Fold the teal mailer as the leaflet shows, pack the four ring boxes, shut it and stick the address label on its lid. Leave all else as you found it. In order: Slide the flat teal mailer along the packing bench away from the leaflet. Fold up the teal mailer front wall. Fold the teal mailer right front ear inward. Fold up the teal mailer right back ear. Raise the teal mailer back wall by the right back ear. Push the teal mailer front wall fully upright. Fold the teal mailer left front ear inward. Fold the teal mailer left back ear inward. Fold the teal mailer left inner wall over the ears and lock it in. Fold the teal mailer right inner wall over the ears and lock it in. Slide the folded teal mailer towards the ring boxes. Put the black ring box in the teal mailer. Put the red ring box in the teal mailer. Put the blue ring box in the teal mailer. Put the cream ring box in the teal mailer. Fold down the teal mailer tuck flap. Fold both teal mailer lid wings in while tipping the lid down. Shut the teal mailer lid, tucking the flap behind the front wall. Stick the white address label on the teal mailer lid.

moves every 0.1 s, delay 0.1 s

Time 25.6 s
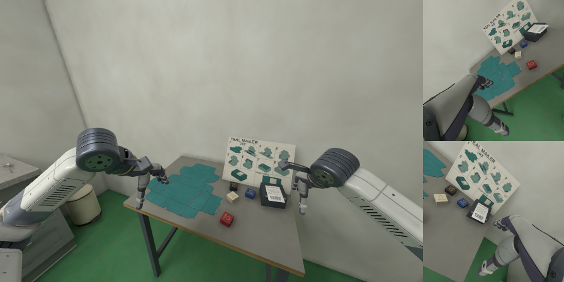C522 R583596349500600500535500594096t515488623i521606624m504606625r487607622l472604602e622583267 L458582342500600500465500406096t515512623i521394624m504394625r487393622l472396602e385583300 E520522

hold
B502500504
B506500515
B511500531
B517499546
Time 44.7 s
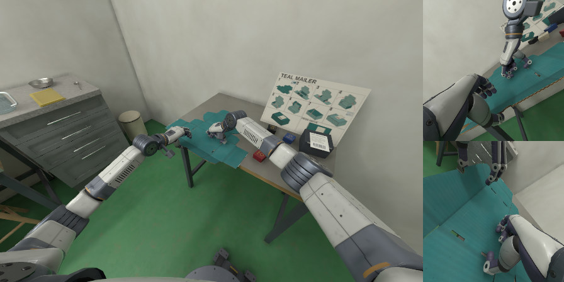C544 R512638396508599512419500559031t516516607i516578607m506544575r491540566l479539560e571588308 L473626383528588539449548429049t514488624i521425625m504424625r488424622l472422609e400613284 E506544

L519492528483500511500t501490499
L520497529486500510500t501489499
L520501530490500507500t501488499
L519506529494500505500
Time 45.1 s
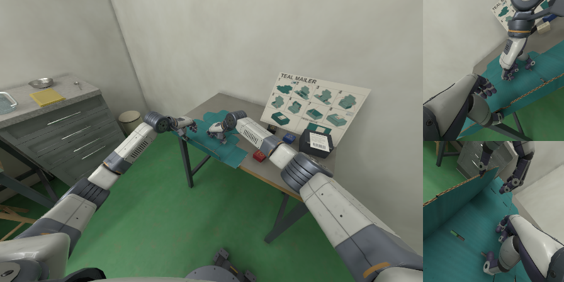C544 R512637396508599513419499558031t516515607i516578607m506544575r491540566l479539560e570588308 L479621391514597520443524421046t515486625i521425625m504424625r488424622l472422609e411606302 E506544

L517510527497500502500t501489499
Ri500502502 L514513523t501489499
L512517520501500499500t501489499
L510520516502500498500
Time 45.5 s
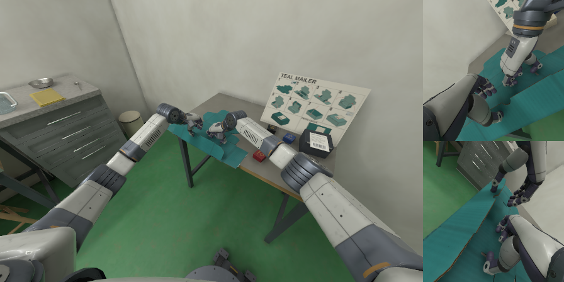C544 R512637396508599513419499558031t516515607i516578607m506544575r491540566l479539560e571588308 L485623400510599514442517420043t515482625i521425625m504424625r488424622l472422609e421602310 E506544

L508521514503500498500
L506522512
L503520509t502483498
R501522501 L499513506499500500500t502481498
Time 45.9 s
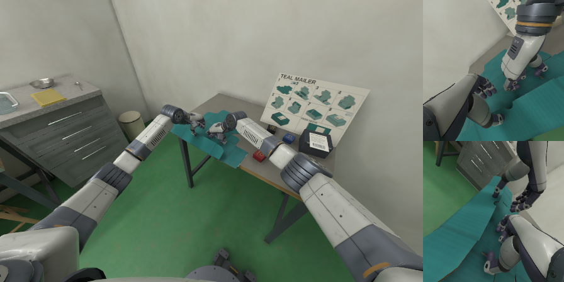C543 R512638396508599513419499559030t515516607i516579607m506544575r491540566l479539560e571589309 L488625404511598517443520421050t514489625i521425625m504424625r488424622l472422609e425602312 E506544

Rt503498501 L496506503498500500500t501488499r500499500l500499500
L492496501497500501500i500502500m500501500
Rt504498501 L489486501496500502500t500496500i500496500m500497500r500496500l500496500
Ri499502503 L489481507494502505500r500497500
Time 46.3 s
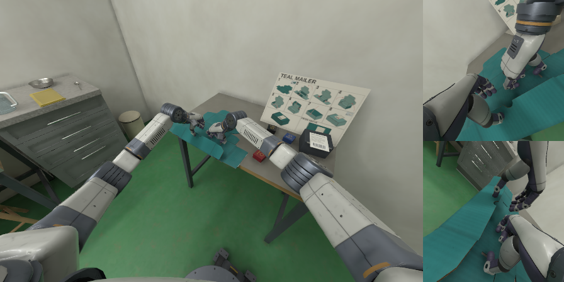C544 R512637396508599513419499558030t515516607i516578607m506544575r491540566l479539560e571588308 L486624402509599513442516420046t516486624i521425625m504424625r488423622l472421609e424601312 E506544

Ri499502503 L493482514492505506500t499504500i500493500m500494500r500495500l500494500
L497492518492507506500t499505500i500495500m500495500r500495500l501496500
L498503516493506505500t499506500i500495500m500495500r500495500l500496500
L496519508495504503500t500507500i500494500m500494500r500494500l501498500
